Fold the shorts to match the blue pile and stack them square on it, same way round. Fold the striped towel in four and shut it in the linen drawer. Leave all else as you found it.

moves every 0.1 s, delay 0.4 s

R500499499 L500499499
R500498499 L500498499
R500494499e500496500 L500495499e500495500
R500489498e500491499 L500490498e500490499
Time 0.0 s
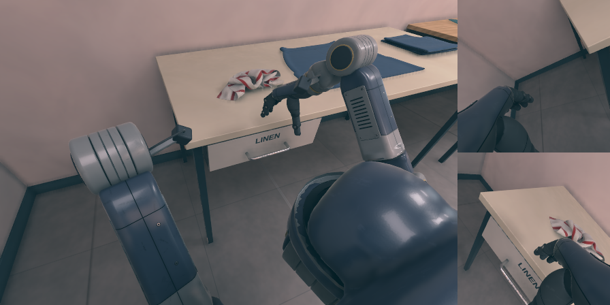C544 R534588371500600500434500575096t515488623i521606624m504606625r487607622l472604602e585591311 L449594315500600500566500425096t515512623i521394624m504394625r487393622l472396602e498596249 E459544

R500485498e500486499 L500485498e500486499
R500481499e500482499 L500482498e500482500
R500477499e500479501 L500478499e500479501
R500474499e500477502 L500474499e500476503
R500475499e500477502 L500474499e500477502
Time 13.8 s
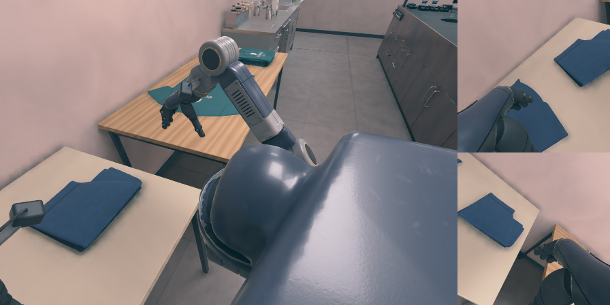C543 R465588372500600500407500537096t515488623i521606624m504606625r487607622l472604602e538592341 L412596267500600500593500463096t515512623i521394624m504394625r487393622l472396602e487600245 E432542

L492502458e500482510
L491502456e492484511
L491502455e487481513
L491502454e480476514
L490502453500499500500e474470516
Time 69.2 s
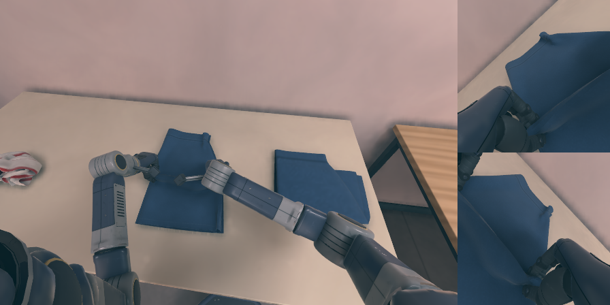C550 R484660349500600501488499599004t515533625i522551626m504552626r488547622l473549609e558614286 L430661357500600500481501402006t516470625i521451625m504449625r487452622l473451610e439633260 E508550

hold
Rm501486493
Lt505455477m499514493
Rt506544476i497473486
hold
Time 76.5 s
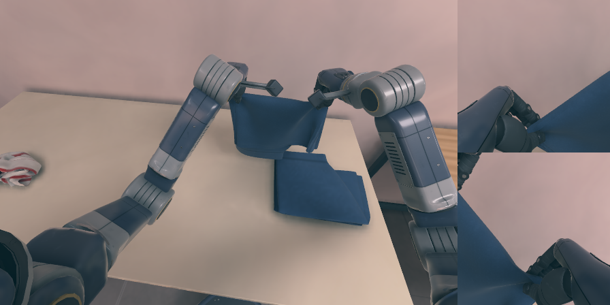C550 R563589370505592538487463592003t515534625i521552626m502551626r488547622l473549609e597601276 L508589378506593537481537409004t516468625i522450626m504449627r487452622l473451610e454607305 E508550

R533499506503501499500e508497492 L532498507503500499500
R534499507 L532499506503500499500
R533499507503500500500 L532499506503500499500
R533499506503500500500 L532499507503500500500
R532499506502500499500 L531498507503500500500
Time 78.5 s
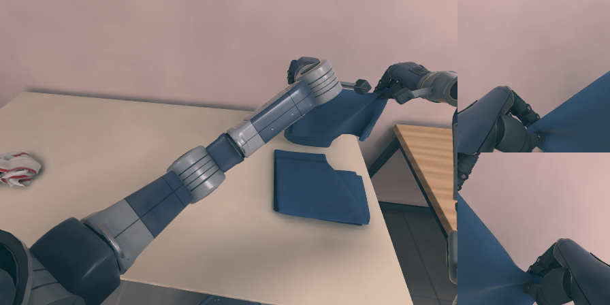C550 R608590382506588546486455588003t515534625i521552626m502551626r488547622l473549609e605597270 L554590389507588546482547413004t516468625i522449626m504448627r487452622l473451610e481589308 E508550

hold
hold
hold
hold
hold
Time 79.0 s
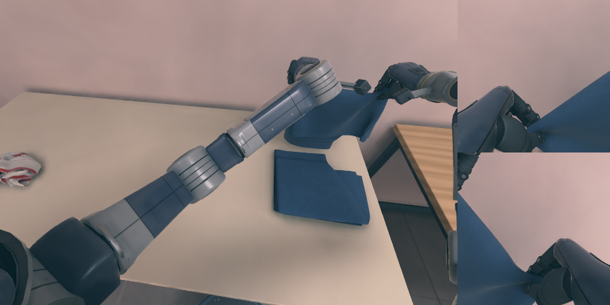C550 R608590382506588546486455588003t515534625i521552626m502551626r488547622l473549609e605597270 L553590389506588546482547413004t516468625i522449626m504448627r487452622l473451610e481588308 E508550

hold
hold
hold
R499503496501500499500 L498503496
R499508493 L497508493
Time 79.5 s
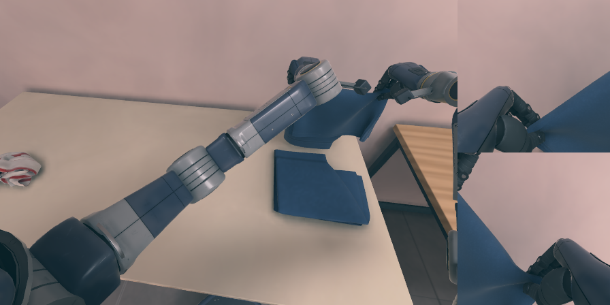C550 R608590382506588546486455588003t515534625i521552626m502551626r488547622l473549609e605597270 L553590389506588547482547413004t516468625i522449626m504448627r487452622l473451610e481588308 E508550

R499510492e499508491 L497510492501500500500
R499510492501501500500e499508491 L497510493
R498510492 L497510493501500499500
R499511492501500500500 L497511492
R498513488 L497513489501500500500
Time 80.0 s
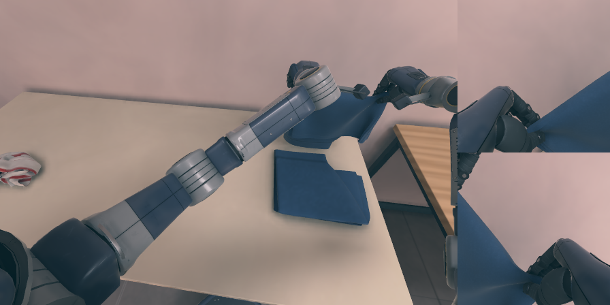C550 R608593380506588547486454588003t516534625i521552626m502551626r488547622l473549609e604600267 L553593387507588547482547414004t516468625i522449626m504448627r487452622l473451610e479591307 E508550

R498516484501500499500 L496516484502500500500
R498517482502500499500 L496517482
R497517481 L496517481502500500500e491514494
R497517481501500500500 L496518482
R497517482502500500500 L496518482501500500500
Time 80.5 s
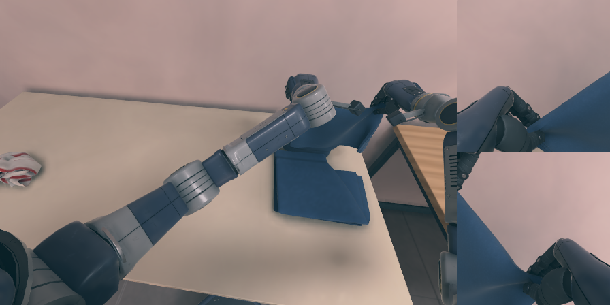C550 R607601375507587549487452587003t516534625i521552626m502551626r488547622l473549609e602607261 L553601382507587549482549415004t516468625i522449626m504448627r487452622l473451610e477598304 E508550

R497518483 L496518482501500500500
R497518482501500499500 L496518482502499500500
R497517482501500499500 L496518482
R497517481501500500500 L496518482501500500500
R497517480501500500500 L495518481
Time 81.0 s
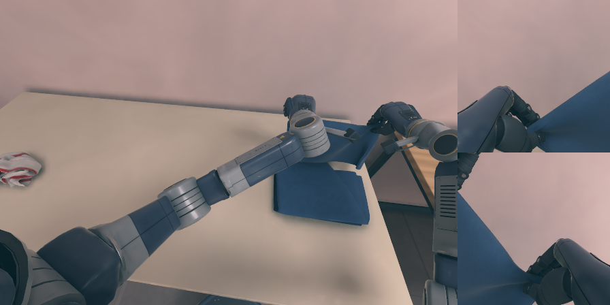C550 R606611366507586551486450585003t516534625i521552626m502551626r488547622l473549609e595617251 L552611373507586551482551416004t516468625i522449626m504448627r487452622l473451610e472607300 E508550

R496517480502500500500 L495517480501500500500
R496517480e482512482 L495517479502500499500
R496517479501500499500 L494517479
R496517479 L494518479501500500500
R495517479501500500500 L494517480
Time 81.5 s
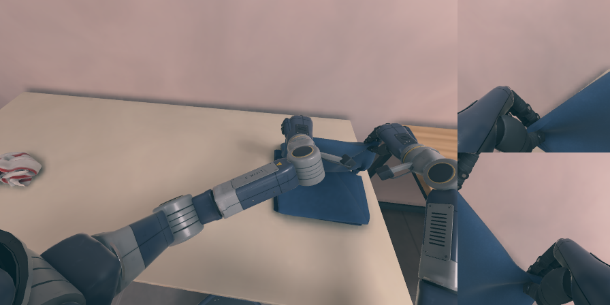C550 R605621356507584553486448584003t516534625i521553626m502551626r488547622l473549609e585625241 L550621364507585553483553417004t516468625i522449626m504448627r487452622l473451610e468615294 E508550

R495517479 L495517480501500500500
R496517479501500500500 L495517480502500500500
R496517480 L495518479
R496517480501500499500 L495518479501500500500
R496517479501500499500 L495518479501500500500
